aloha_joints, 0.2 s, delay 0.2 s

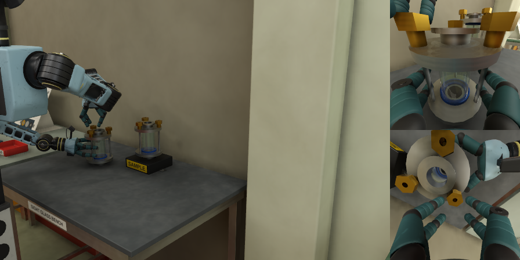R joints 62 -2 -65 69 -130 94 122, 514 63 179, 12 6 -99, -46 89 0, 36, tips 18 -26 131, 19 26 131, -19 26 131, -19 -26 131. L joints 20 39 -68 89 -143 -17 -91, 470 23 74, 61 -77 -17, -79 -62 0, 84, tips 19 49 131, 19 -51 132, -19 -51 132, -19 50 132. Torso joints 839. Base. Camera -738 -1191 617, 84 48 -27, 50 -87 0
[0.344, 0.685, -1.189, 1.553, -2.492, -0.290, -1.584, 0.75, 0.019, 0.049, 0.131, 0.019, -0.051, 0.132, -0.019, -0.051, 0.132, -0.019, 0.050, 0.132, 1.075, -0.027, -1.132, 1.202, -2.277, 1.643, 2.133, 0.32, 0.018, -0.026, 0.131, 0.019, 0.026, 0.131, -0.019, 0.026, 0.131, -0.019, -0.026, 0.131, 0.839, 0.000, 0.000, 0.000]

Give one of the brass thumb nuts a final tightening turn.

[0.335, 0.683, -1.177, 1.558, -2.488, -0.281, -1.592, 0.62, 0.019, 0.030, 0.132, 0.019, -0.019, 0.131, -0.020, -0.022, 0.131, -0.019, 0.024, 0.131, 1.166, 0.028, -1.178, 1.294, -2.147, 1.694, 1.614, 0.32, 0.019, -0.027, 0.131, 0.019, 0.026, 0.131, -0.019, 0.026, 0.131, -0.019, -0.026, 0.131, 0.840, 0.000, 0.000, 0.000]
